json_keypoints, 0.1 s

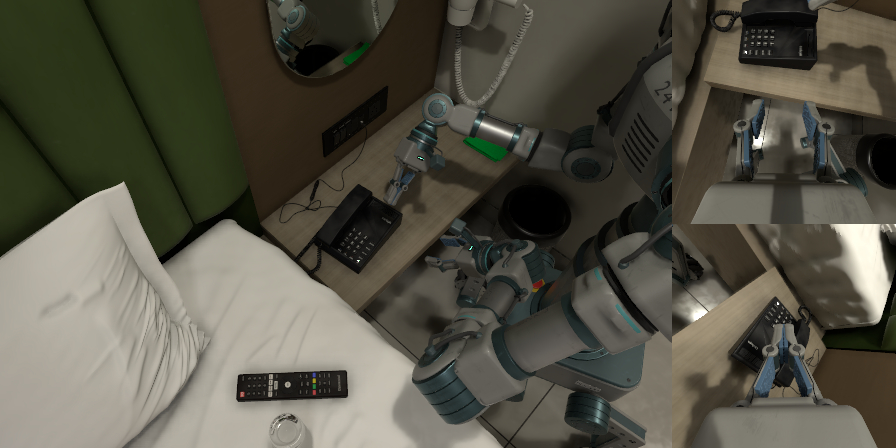R 476 -43 160, 19 75 -64, 72 34 61, 0. L 333 35 136, 69 -25 -68, -25 -96 10, 50. Base. Camera 301 619 1106, 23 -49 -84, -92 -40 -3
{"right": {"points": [453.4, -132.4, 237.0, 468.6, -46.1, 154.4, 483.0, -39.4, 166.5]}, "left": {"points": [250.2, 65.5, 217.4, 324.1, 1.6, 139.5, 341.7, 68.9, 132.4]}, "base": [0.0, 0.0, 0.000]}

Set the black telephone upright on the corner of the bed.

{"right": {"points": [453.5, -132.1, 237.1, 468.6, -45.9, 154.4, 483.0, -39.2, 166.5]}, "left": {"points": [250.2, 65.7, 217.4, 324.1, 1.8, 139.5, 341.7, 69.1, 132.4]}, "base": [8.5, -2.6, 0.000]}
